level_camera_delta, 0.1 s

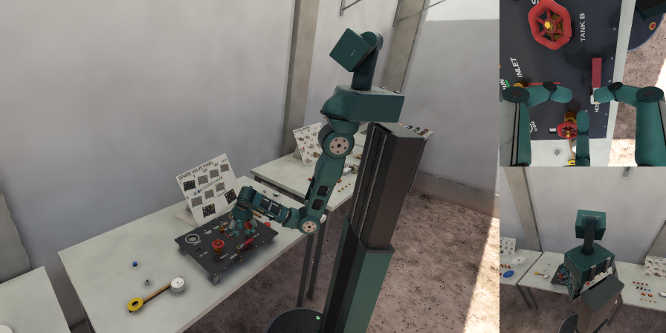R -7 769 960, -1 100 0, 22 0 -98, 34, tips 0 -26 136, 22 13 136, -22 13 137. Base. Camera 899, 2 42 91, 100 -4 0

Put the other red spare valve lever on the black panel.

R506498553500504500501t500500500i499500500m501500500 B500500500
